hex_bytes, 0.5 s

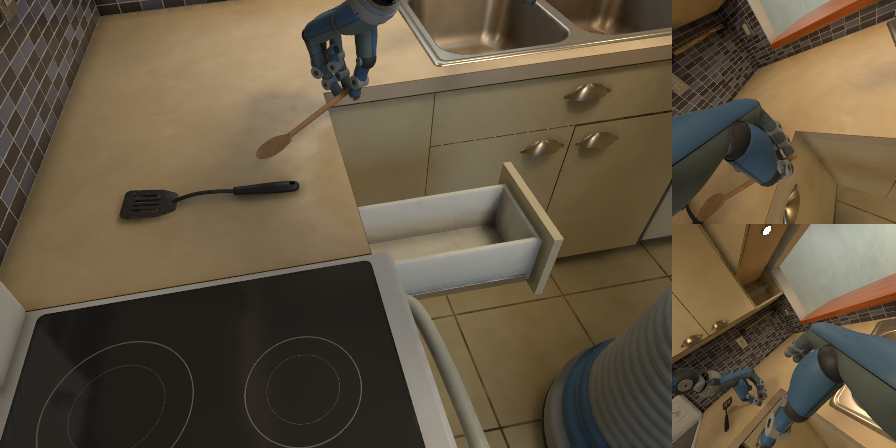R 303 385 1075, -74 38 -56, -65 -15 75, 154, tips 26 -17 196, 37 167 199, 7 168 200, -22 168 194. L -5 546 952, 2 100 2, 76 0 -65, 7, tips 27 -57 198, 42 -90 199, 11 -90 200, -19 -69 90. Camera 1535, -4 71 70, 100 5 0

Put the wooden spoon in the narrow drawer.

8008008008008008000008008008008008008008008008008008008007929277C984F7F68ABFFF800800800800800800800800800800800800
